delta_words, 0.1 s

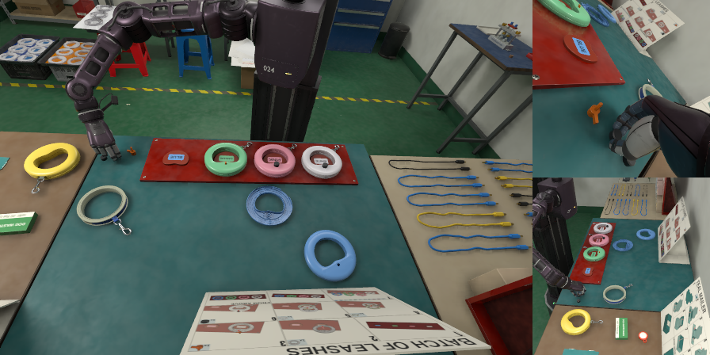R -431 633 578, 0 100 0, 55 0 -83, 12, tips 12 28 104, 20 53 105, 6 52 105, -8 34 53, -17 33 48. Base. Camera 648, 8 77 63, 100 -10 0

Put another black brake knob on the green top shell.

R right 5 up 22 near 1 ccw 1 close 12t500505499i500498500m500498499r500500498l500500498 B500500500
